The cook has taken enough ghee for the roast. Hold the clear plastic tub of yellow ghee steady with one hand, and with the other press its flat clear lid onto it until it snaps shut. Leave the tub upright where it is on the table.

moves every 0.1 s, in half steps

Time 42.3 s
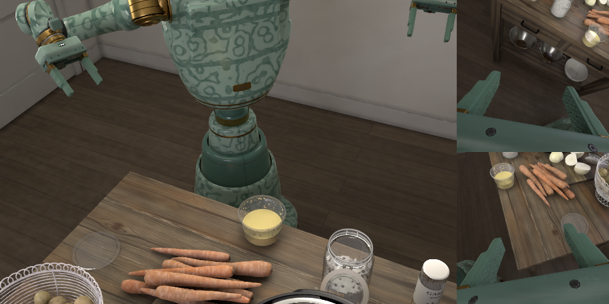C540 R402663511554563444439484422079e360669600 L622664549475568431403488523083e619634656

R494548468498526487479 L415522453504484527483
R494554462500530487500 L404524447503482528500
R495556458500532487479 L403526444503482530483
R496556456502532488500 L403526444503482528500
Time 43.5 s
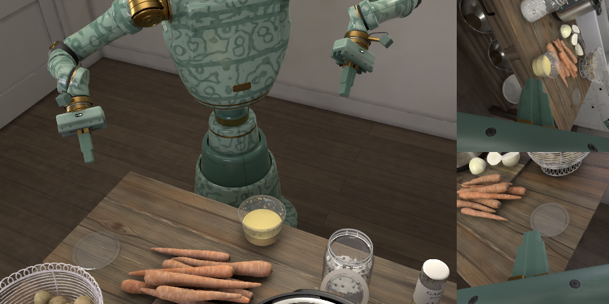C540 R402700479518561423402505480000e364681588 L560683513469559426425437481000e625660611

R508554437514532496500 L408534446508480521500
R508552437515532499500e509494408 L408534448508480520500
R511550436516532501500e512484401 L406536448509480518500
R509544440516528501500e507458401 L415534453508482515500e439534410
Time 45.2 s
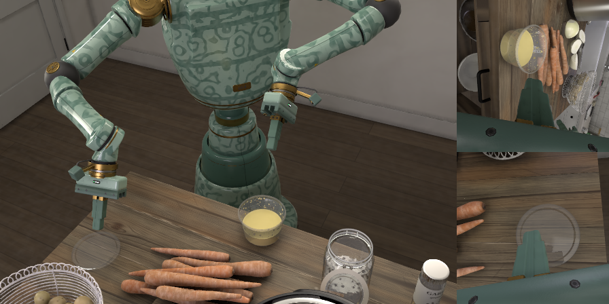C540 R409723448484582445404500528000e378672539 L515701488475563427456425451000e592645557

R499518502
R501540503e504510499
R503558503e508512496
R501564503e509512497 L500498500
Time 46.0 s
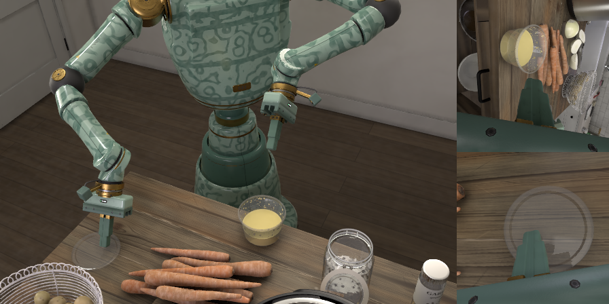C540 R409740449484582445404500528000e380676539 L515701488475563427456425451000e592645557

R500508500
hold
hold
R511506510e499492496
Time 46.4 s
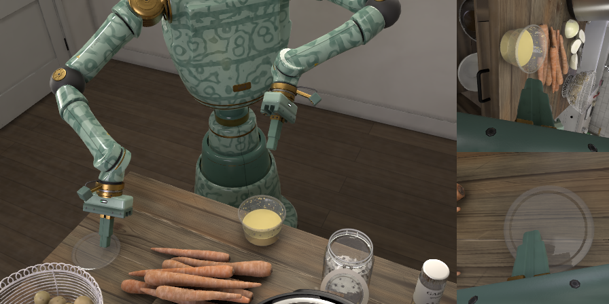C540 R409740449484581444404500528000e380676539 L515701488475563427456425451000e592645557

R527506521e497476489
R546508534503500499500e498460480
R558508540e506450468
R568510548e516440459
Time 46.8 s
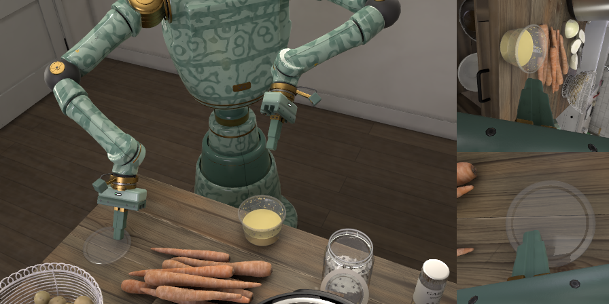C540 R418739455483581444404500528000e380668535 L515701488475563427456425451000e592645557

R578510551e529436451
R581512554505500497500e544438445
R580512550e556446445
R581512548e564456447
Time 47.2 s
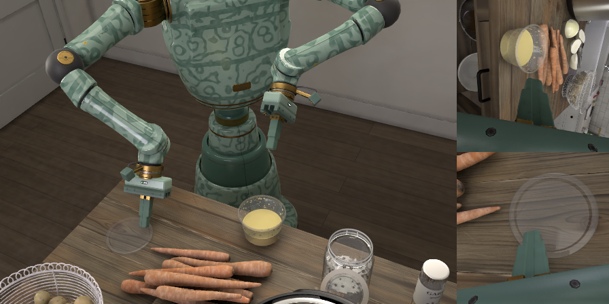C540 R434739464484581444404500528000e388655524 L515701488475563427456425451000e592645557

R584512545e571472452
R586512539e570488460
R589512538e573500465
R589512536e569504470
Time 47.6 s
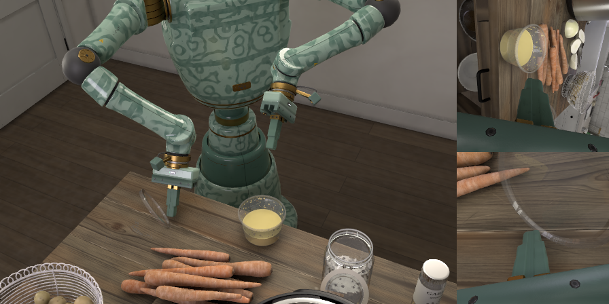C540 R451740472483581444404500528000e402650516 L515701488475563427456425451000e592645557

R589512530
R578500524
R563496521 L497498501
R544498514500500500500 L485504495502498501500
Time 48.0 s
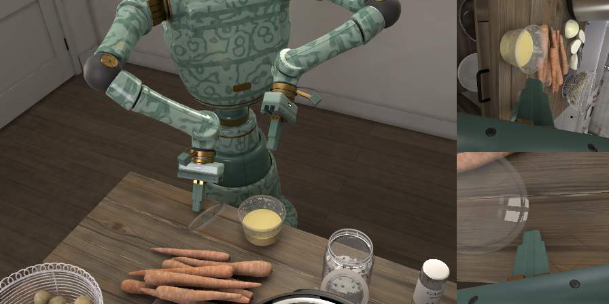C540 R466741477484582445404500528000e415652511 L515701487475563427456425451000e592645557

R529496508 L471514486503494503500
R514480503 L454522474506490506500
R501462503 L439528467509488509500e433524467
R478456503 L432532465509488509500e424524468
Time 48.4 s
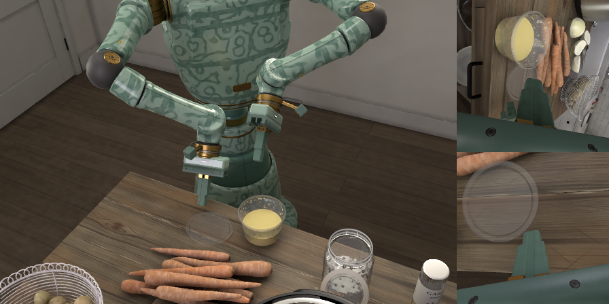C540 R468735477484582445404500528000e417650511 L505706481477566428464426444000e582649551

R456464506 L431532467510488508500
R441476508 L433532467510488508500
R432488509 L434534465512488508500
R430496508e442482521 L434536465512488508500
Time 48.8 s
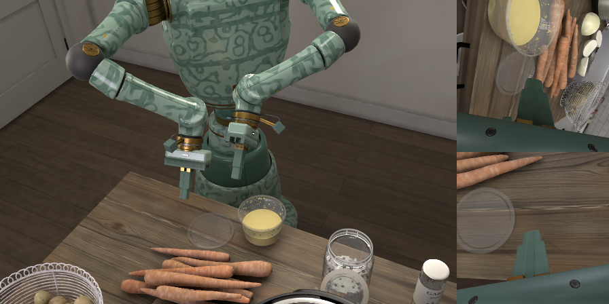C540 R456731479484582445404500528000e406646514 L491713474479570432473429435000e565655546

R432502509e451472520 L437534467510488508500
R442502508e465470516 L451528475509490505500
R456502506e475476513 L468518483505494504500
R475502504e487486506 L485508493
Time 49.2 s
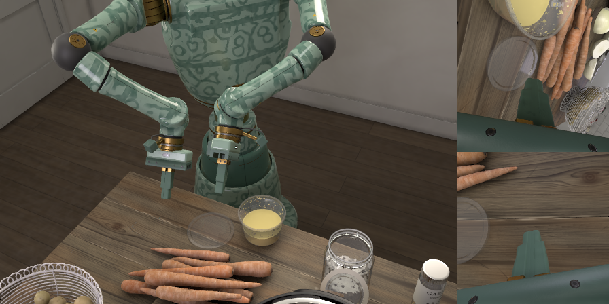C540 R445732480484582445404500528000e398641518 L482718469481573435479432430000e550661545

Re497494501
L500500500500498500500
hold
L499498502500500500500
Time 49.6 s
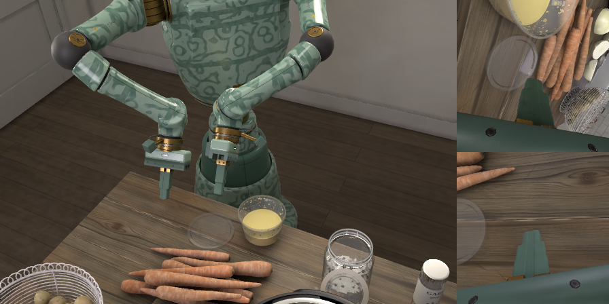C540 R444732480484582445404500528000e398640518 L481719468481573435480432430000e548661546

hold
L502498501
hold
R499498502 L500500500
R508498496 L516494501
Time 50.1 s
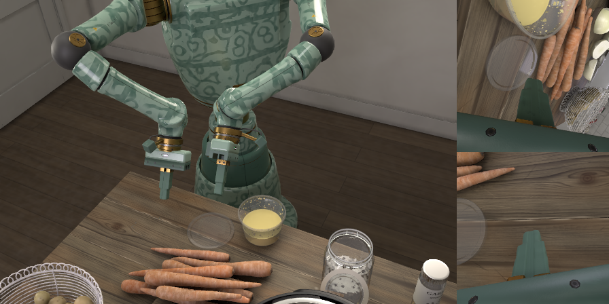C540 R444732480484582445404500528000e398640518 L482719468481573434480432430000e549661546

R524500485 L543482504
R544500475 L571472507e574474499
R560502465 L586468507e587468506
R566502461 L586468507
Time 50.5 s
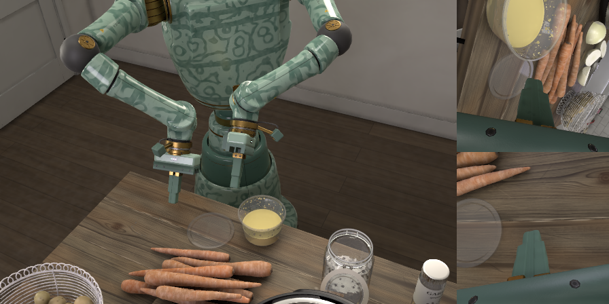C540 R452732475484582445404500528000e405641514 L494714470481573434480432430000e562657546

R566500461 L575470508
R565506463 L559476507
R563514462 L540484505
R552524469 L525492502
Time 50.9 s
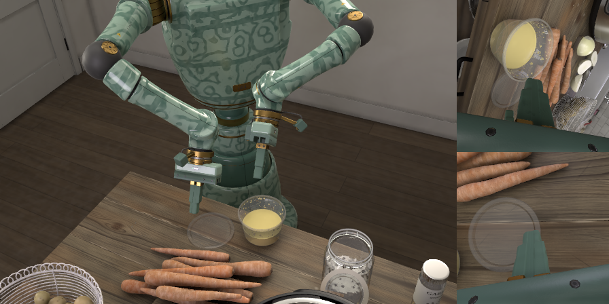C540 R466734467484582445404500528000e418645510 L507709471481573435480432430000e574653548

R534528480 L510496501
R516526490
R505522497e515512499
R499514502
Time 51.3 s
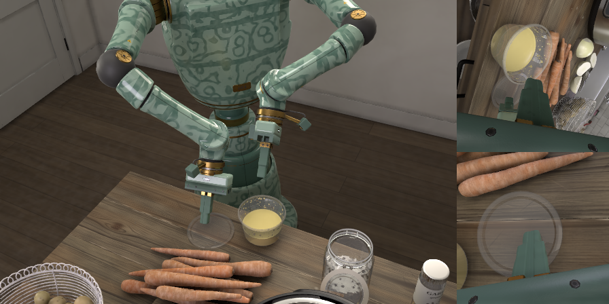C540 R471739464484582445404500528000e424649510 L508709471481573435480432430000e576653549

R497508503
R492508512
R486508523
R477508537
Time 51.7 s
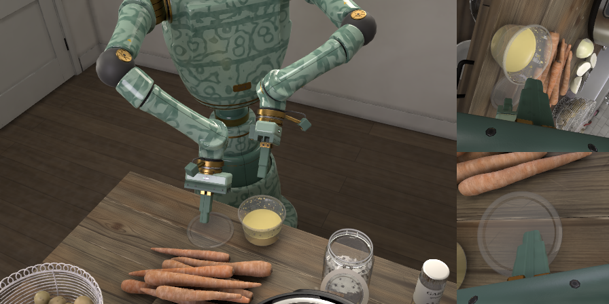C540 R470739465484581444404501528000e424648510 L509709471481573435480432429000e576653549

R470510547
R464510551
R463510553
R467510548
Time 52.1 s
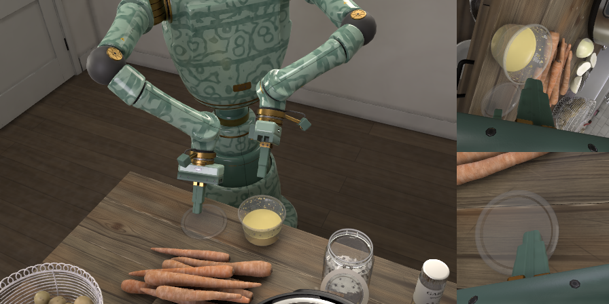C540 R465739474485581443404501528000e418647511 L508709471481573435480432430000e575653549

R473510537
R481508525
hold
hold
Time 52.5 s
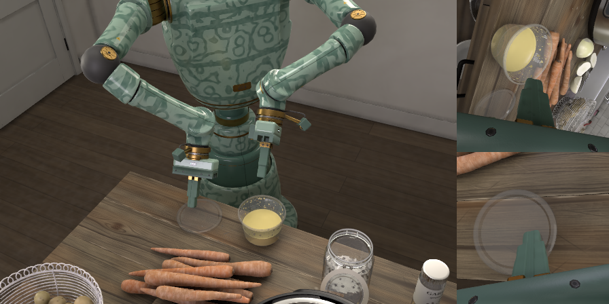C540 R462739478485581443404501528000e415647511 L508709471481573435480432430000e575653549

hold
R492492504 L480504496
R490478505e491476501 L457512490
R477472499 L431520486e434512484
